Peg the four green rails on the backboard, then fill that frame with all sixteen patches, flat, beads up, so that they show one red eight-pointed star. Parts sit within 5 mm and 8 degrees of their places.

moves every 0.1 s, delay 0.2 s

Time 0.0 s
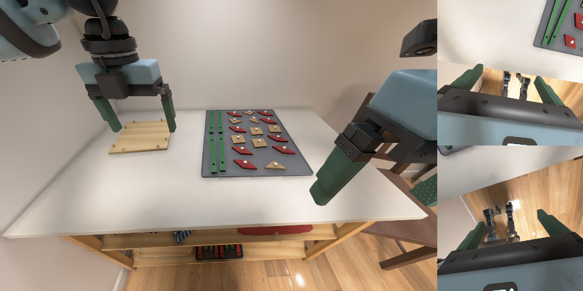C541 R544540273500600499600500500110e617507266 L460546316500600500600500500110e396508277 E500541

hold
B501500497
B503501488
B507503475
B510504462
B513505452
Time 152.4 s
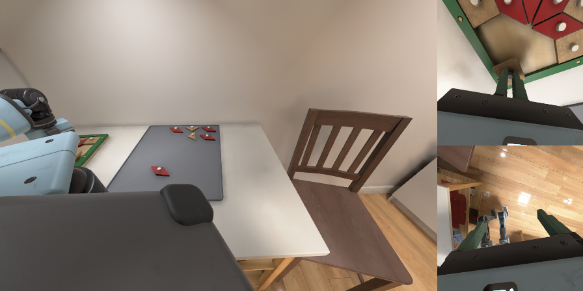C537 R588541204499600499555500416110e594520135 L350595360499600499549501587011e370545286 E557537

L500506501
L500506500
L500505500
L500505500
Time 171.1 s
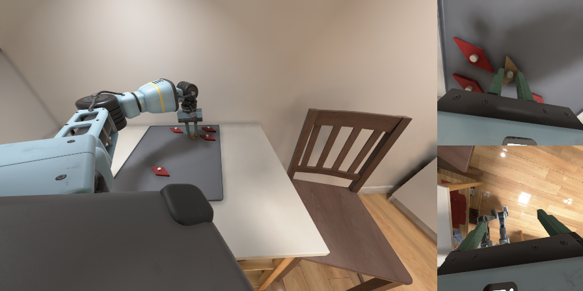C537 R588541204499600499555500416110e594521135 L466602407499600501401499487012e416545348 E557537

hold
hold
L500495500
L498490499
L491480497
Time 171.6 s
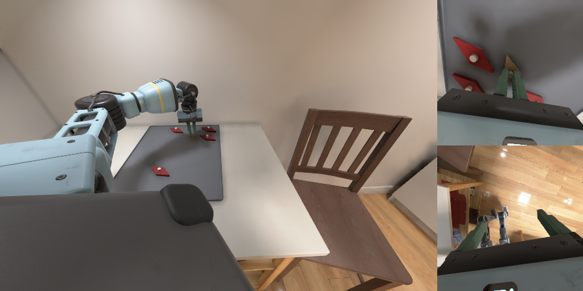C537 R588541204499600499555500416110e594521135 L466601407499600501401499487011e416545348 E557537

L481472495
L468471492499501500500
L457477489
L450487487499501500500
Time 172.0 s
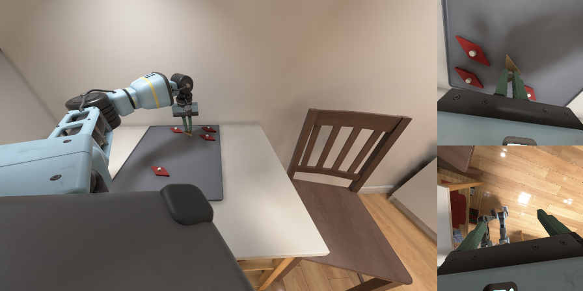C537 R588541204499600499555500416110e594521135 L458591405499600501401499488011e410543345 E557537

L448495486500501500500e464499473
L447499486500501500500e467502473
L447500486
L446501486499501500500
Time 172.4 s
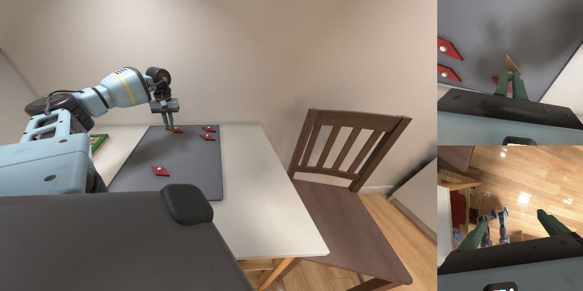C537 R588541204499600500555500416110e594521135 L436587399499600501401499489011e396542334 E557537

L447500486
L447500486500501500500e478499472
L447500487e480501472
L448500487500501500500e483501474
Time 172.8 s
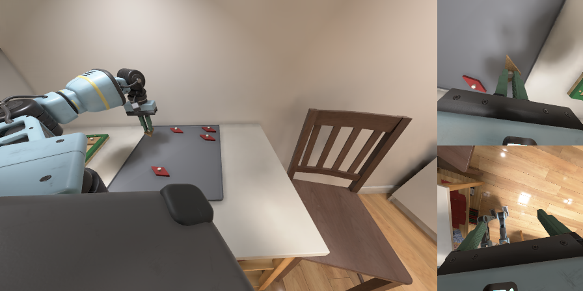C537 R588541204499600500555500416110e594520135 L413587393499600500400499490011e385541322 E557537

L447500487500502501500e485499475
L447500486e487500476
L448500486e490500481
L447501486500501500500e491500481
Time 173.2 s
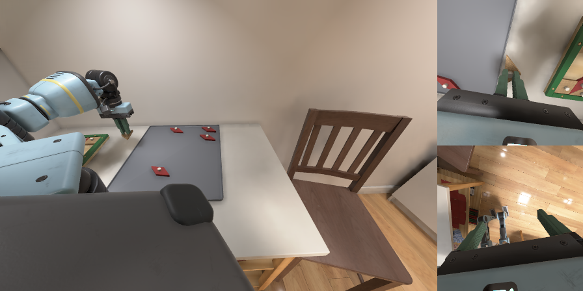C537 R588541204499600500555500416110e594521135 L390587387499600500400499493011e378542311 E557537

L448500487e493499485
L450503487500501500500e495499488
L453506488e497501492
L461510490500501501500e497503494
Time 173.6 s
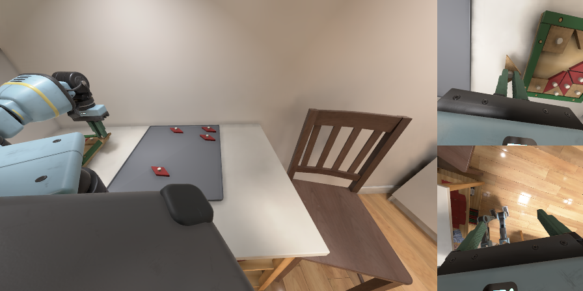C537 R588541204499600500555500416110e594520135 L365588380500600500400500494011e375541304 E557537

L468513492
L478513495
L486509497
L494505499
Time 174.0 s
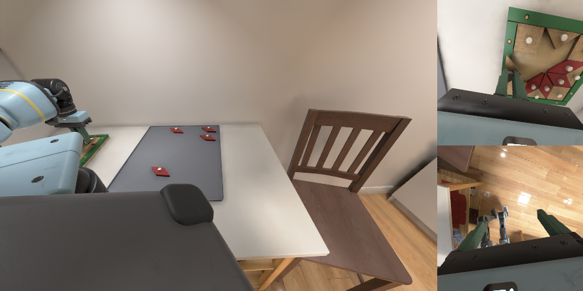C537 R588542204499600499555500416110e595521135 L353594377499600500400499495011e374543303 E557537

L498502499
hold
L500500500
hold
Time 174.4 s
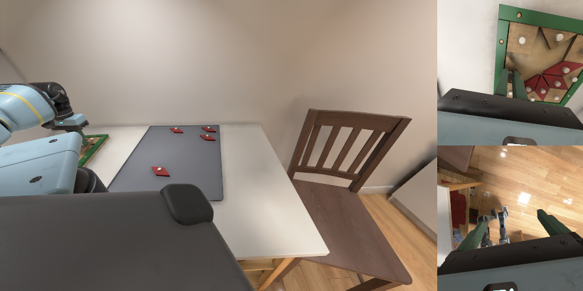C537 R588542204499600499555500416110e594521135 L352594376499600500400499495011e374544303 E557537

hold
L500501500
L500504500
L500506500
L500506500
L500505500
L500505500
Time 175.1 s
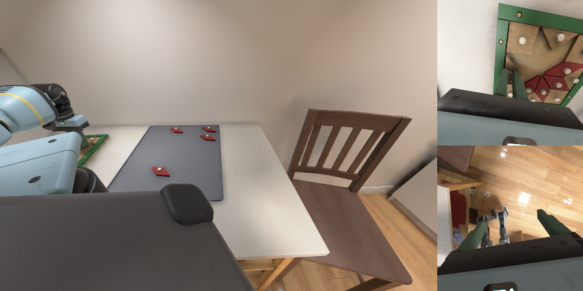C537 R588542204499600499555500416110e594521135 L352597376499600500400499495011e374544303 E557537

L500506500
L500506500
L501505500
L501503500
